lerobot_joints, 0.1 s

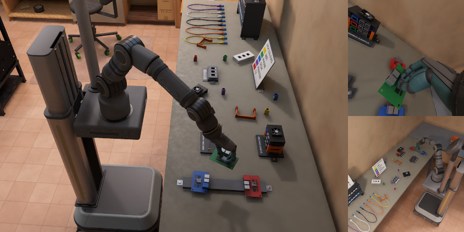R joints 42 27 6 87 8 30 -15, 514 -309 112, 1 1 -100, 88 -47 0, 12, tips 13 27 105, 18 51 105, 3 51 106. Torso joints 512. Base. Camera 371 -1020 1000, -4 71 -70, 100 6 1
{"j1.pos": 42.0, "j2.pos": 26.7, "j3.pos": 5.6, "j4.pos": 86.8, "j5.pos": 8.1, "j6.pos": 30.2, "j7.pos": -15.2, "grip.pos": 15, "thumb_x.pos": 12.9, "thumb_y.pos": 26.7, "thumb_z.pos": 104.5, "index_x.pos": 17.8, "index_y.pos": 51.2, "index_z.pos": 105.1, "middle_x.pos": 3.2, "middle_y.pos": 51.5, "middle_z.pos": 105.6, "t1.pos": 512.2, "forward.pos": 0.0, "left.pos": 0.0, "turn_left.pos": 0.0}

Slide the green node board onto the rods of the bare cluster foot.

{"j1.pos": 51.2, "j2.pos": 26.9, "j3.pos": 15.9, "j4.pos": 86.4, "j5.pos": 15.2, "j6.pos": 35.0, "j7.pos": -34.6, "grip.pos": 0, "thumb_x.pos": 13.0, "thumb_y.pos": 34.8, "thumb_z.pos": 102.2, "index_x.pos": 17.6, "index_y.pos": 46.8, "index_z.pos": 103.7, "middle_x.pos": 3.3, "middle_y.pos": 48.5, "middle_z.pos": 104.6, "t1.pos": 512.3, "forward.pos": 0.2, "left.pos": -0.1, "turn_left.pos": 0.0}
